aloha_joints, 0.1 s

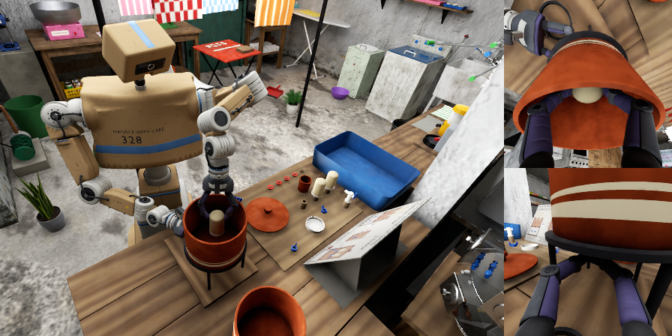R joints 28 -6 -64 68 17 5 110, 485 158 104, 68 72 11, 72 -69 2, 0, tips 0 -7 145, 0 7 146. L joints 130 16 -120 84 -64 27 50, 500 173 231, 24 -8 -97, 34 94 0, 40, tips 0 28 145, 0 -29 146. Torso joints 460. Base. Camera 1032 44 907, -70 30 -65, 33 94 9
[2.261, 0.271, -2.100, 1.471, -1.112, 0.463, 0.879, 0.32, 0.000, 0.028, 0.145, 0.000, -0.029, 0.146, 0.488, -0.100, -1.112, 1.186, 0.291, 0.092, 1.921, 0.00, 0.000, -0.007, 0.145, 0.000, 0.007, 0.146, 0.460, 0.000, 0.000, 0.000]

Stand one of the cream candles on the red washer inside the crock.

[2.260, 0.271, -2.100, 1.470, -1.111, 0.464, 0.879, 0.20, 0.000, 0.000, 0.134, 0.000, 0.014, 0.125, 0.488, -0.100, -1.113, 1.184, 0.292, 0.095, 1.920, 0.00, 0.000, 0.017, 0.131, 0.000, -0.032, 0.117, 0.460, 0.000, 0.000, 0.000]
